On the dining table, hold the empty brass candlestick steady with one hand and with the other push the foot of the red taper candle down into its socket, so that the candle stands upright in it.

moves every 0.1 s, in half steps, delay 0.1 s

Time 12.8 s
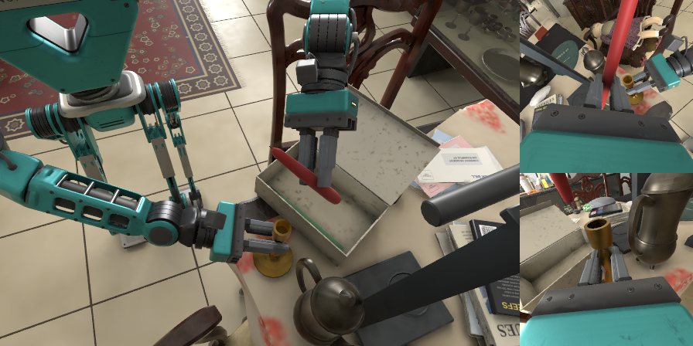C558 R519638301598520495495500400021e399600319 L525600309495554416421549536018e532557427

L482484485489488535500e499492494
L483486487490492530500e486446481
L485484488490490530500
L485484483487486536500
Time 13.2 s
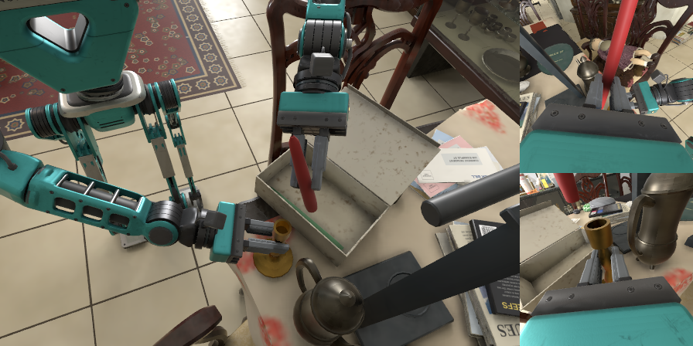C558 R519638301598520495495500400021e399600319 L520595305490541410405524522018e531553425

L480492479485486544500e492482472
L480508479489490532500e503506475
L482522485495496515500e505508474
L489518493498498504500e503504482
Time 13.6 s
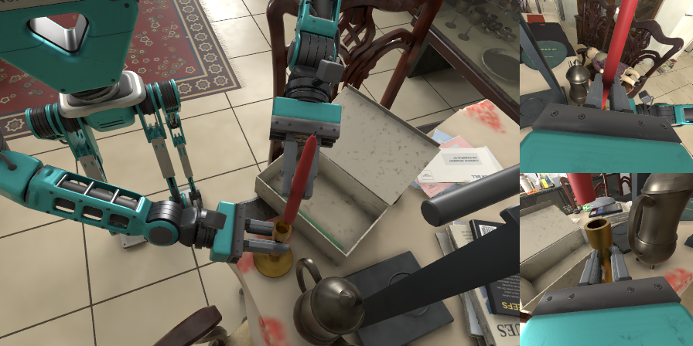C558 R519638301598520495495500400021e399600318 L516596301489531406401500512018e528545419

L496506498e501502494
Le500502500
hold
hold
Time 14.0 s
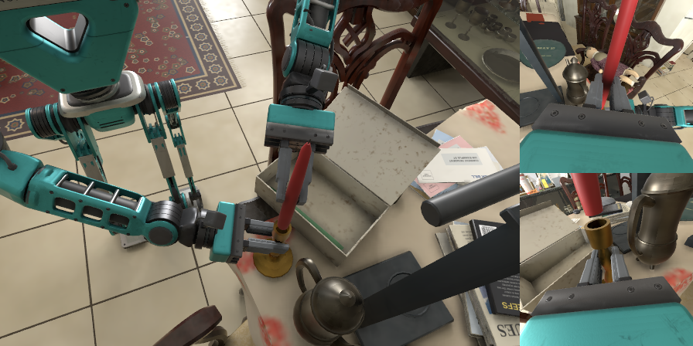C558 R519638301598520495495500400021e399600319 L515597300489530405401499512018e529546416

L501508502
L501516502
L501516502
L502514499e508520502
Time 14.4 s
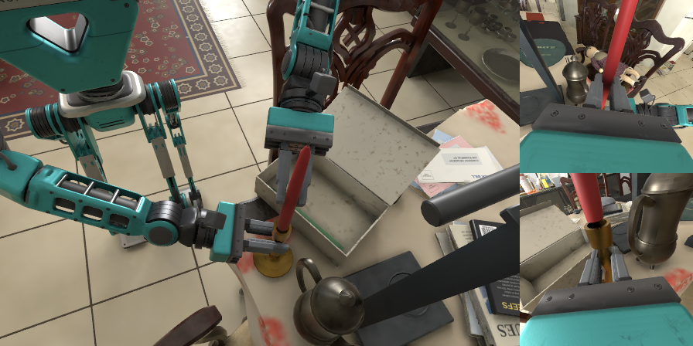C558 R519638301598520495495500400021e399600318 L515599300489530405401499511018e529546416

L500510500
L500510500
hold
hold
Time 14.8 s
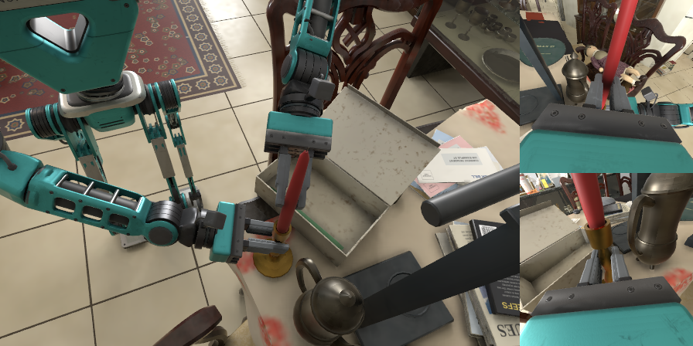C558 R519638301598520495495500400021e399600318 L516601300489530405401499512018e530549416

L500504500
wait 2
L500514500e506514501
L500522500
L501528502
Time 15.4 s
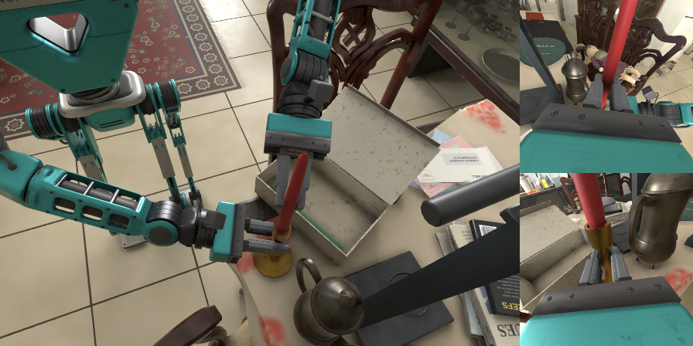C558 R519638301598520495495500400021e399600318 L515602300489529405401499511018e531551416

L500530500
L502528499e508522498
L502524499
hold
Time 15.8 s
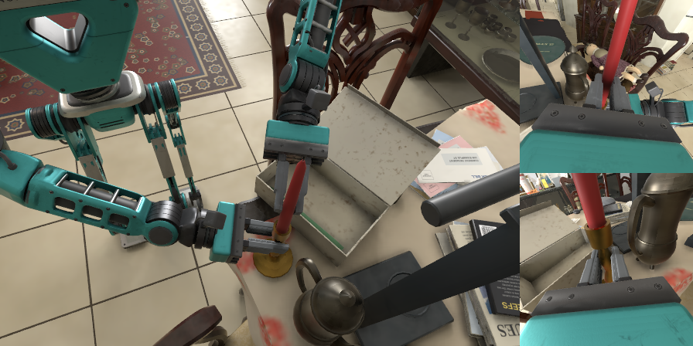C558 R519638301598520495495500400021e399600319 L515606300489529405401500512018e532554416

L500520500
hold
hold
L501512502
R500500500500500500537 L501506502504500500534
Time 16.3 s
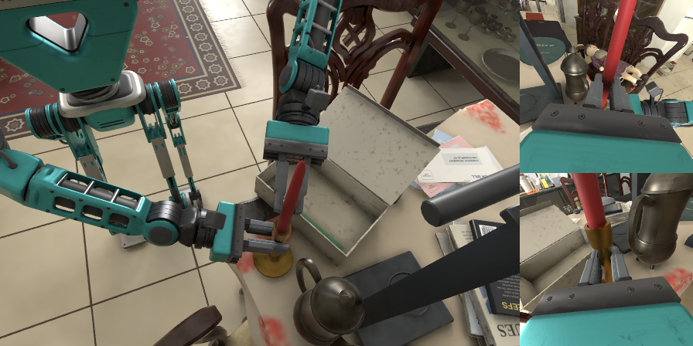C558 R519638301598520495495500400021e399600319 L515606300489528405401500512018e532555416

hold
hold
L502500499503500501500
hold
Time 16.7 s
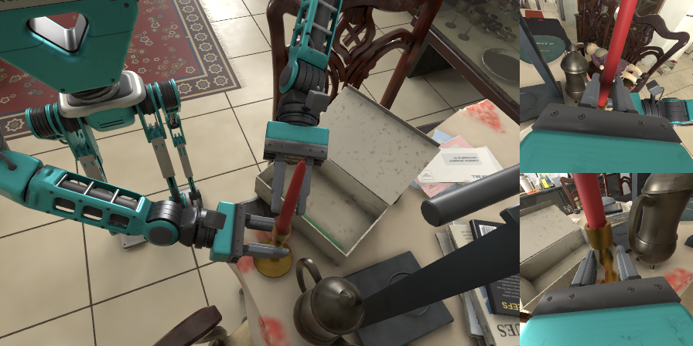C558 R519638301598520495495500400043e399600318 L516607300489529405401500512031e532555416

hold
hold
hold
R497500499 L499500503
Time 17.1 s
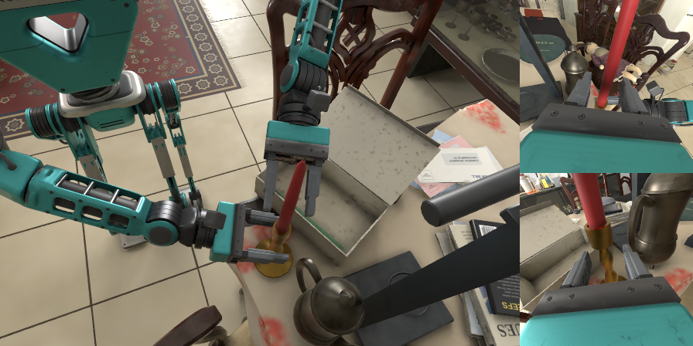C558 R519638301598520495495500400058e399600318 L516606300489530405401499512052e532555416

R479498501 L500494512
R457494503 L502484527
R437488504 L506474544
R425482504 L507468554
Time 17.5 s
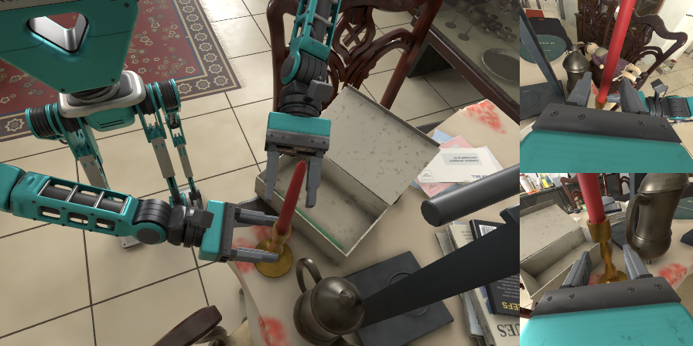C558 R513637301598520495495500400058e392603315 L516604304489530405401499511052e532554420

R436484502 L506468552
R455488504 L504472549
R476494503 L505478542
R491498501 L504484530
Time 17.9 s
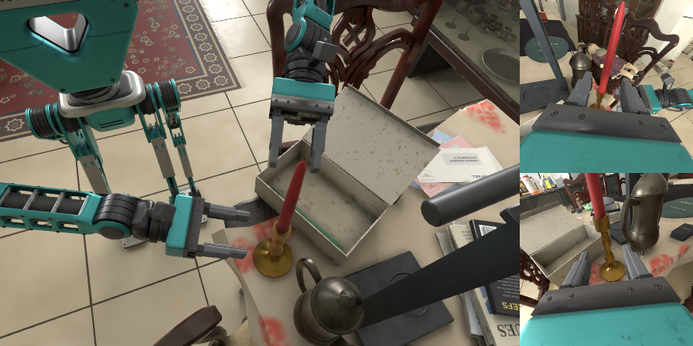C558 R500634302598520495495500400058e375613312 L517597316489530405401499512052e530555435

L503490517
L502496508
hold
hold
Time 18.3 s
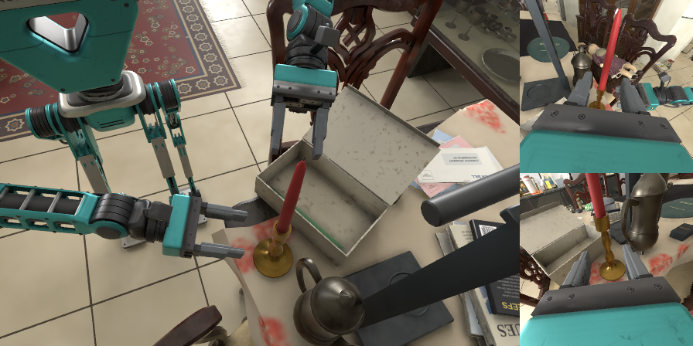C558 R500634302598520495495500400058e374613311 L518595319489530405401499512052e528556441

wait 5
R498500501
hold
hold
hold
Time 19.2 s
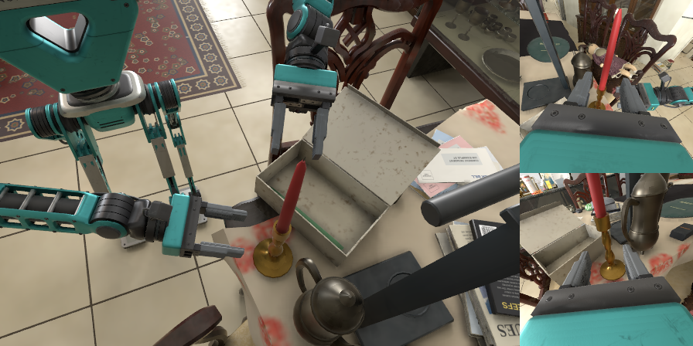C558 R500634302598520495495500400058e373613311 L518595319489530405401499512052e528556441

hold
hold
hold
hold
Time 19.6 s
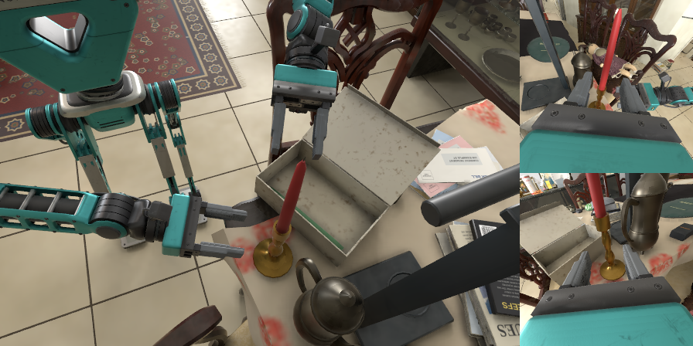C558 R500634302598520495495500400058e373613311 L518595319489530405401499512052e528556441

done
